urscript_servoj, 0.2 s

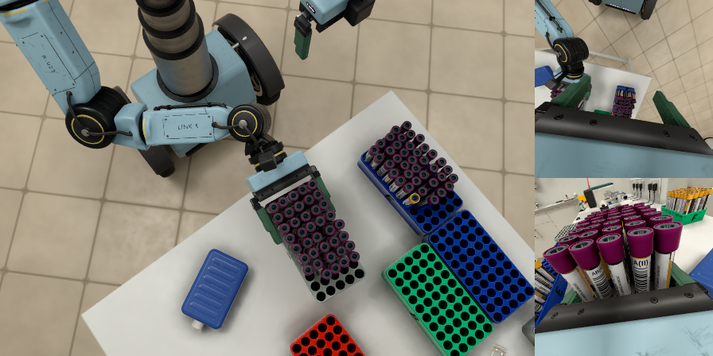R joints 40 11 -51 87 -27 -65 -116, 639 -85 98, 95 -13 -27, -12 -99 2, 104. L joints 117 25 -95 88 115 -97 63, 448 100 318, 0 0 -100, 0 100 0, 110. Torso joints 240. Camera 707 -227 975, -19 15 -97, 60 80 1
servoj([0.6977, 0.1861, -0.8927, 1.5103, -0.4785, -1.1364, -2.0212]) # right
rq_move(14) # right
servoj([2.0494, 0.4422, -1.6613, 1.5378, 2.0009, -1.7011, 1.1054]) # left
rq_move(0) # left
set_torso([0.240])

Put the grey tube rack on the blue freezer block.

servoj([0.6443, 0.1683, -0.8879, 1.6268, -0.5982, -1.3530, -2.0014]) # right
rq_move(58) # right
servoj([2.0497, 0.4434, -1.6611, 1.5409, 2.0007, -1.7004, 1.1072]) # left
